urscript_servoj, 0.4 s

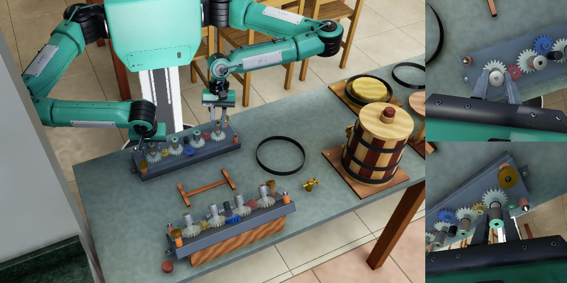R joints 83 31 -86 105 -78 94 -95, 486 -80 98, -31 6 -95, -19 -98 0, 24. L joints 91 49 -98 139 67 -80 77, 432 156 96, 30 -8 -95, -27 -96 0, 24. Torso joints 589. Base. Camera 1423 -75 1092, -67 14 -73, 21 98 -1
servoj([1.4467, 0.5445, -1.4992, 1.8260, -1.3571, 1.6383, -1.6621]) # right
rq_move(199) # right
servoj([1.5942, 0.8622, -1.7183, 2.4283, 1.1707, -1.3962, 1.3424]) # left
rq_move(199) # left
set_torso([0.589])
set_base([0.000, 0.000, 0.0000])

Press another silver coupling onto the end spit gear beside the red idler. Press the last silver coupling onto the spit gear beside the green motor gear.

servoj([1.4393, 0.5419, -1.5036, 1.8264, -1.3656, 1.6322, -1.6636]) # right
rq_move(255) # right
servoj([1.5844, 0.8680, -1.7241, 2.4265, 1.1586, -1.3872, 1.3292]) # left
rq_move(255) # left
set_base([0.000, 0.000, 0.0004])
